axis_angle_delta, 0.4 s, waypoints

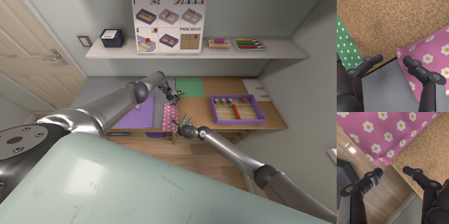R 475 49 34, 42 23 -88, 89 -29 35, 36, tips 0 -28 145, 23 102 129, 0 26 147, -23 101 130. L 701 148 34, 20 -42 -89, -90 29 -33, 36, tips 0 28 145, 23 -100 131, 0 -26 146, -23 -103 129. Base. Head 19 57. Camera 123 23 797, 51 17 -84, 32 -95 0

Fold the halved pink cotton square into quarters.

right position: 0.8 -2.7 1.9; rotation: -0.12 0.64 0.76 0.1; gripper: 3.7; thumb: 0.0 -0.1 0.0; index: 0.0 0.0 0.0; middle: 0.0 0.1 0.0; ring: 0.0 0.2 -0.1
left position: 1.5 -3.0 1.5; rotation: -0.11 0.51 -0.85 0.8; thumb: 0.0 -0.1 0.0; index: 0.0 -0.2 -0.2; middle: 0.0 -0.1 0.0; ring: 0.0 0.0 0.0
base: 0.0 0.0 0.0
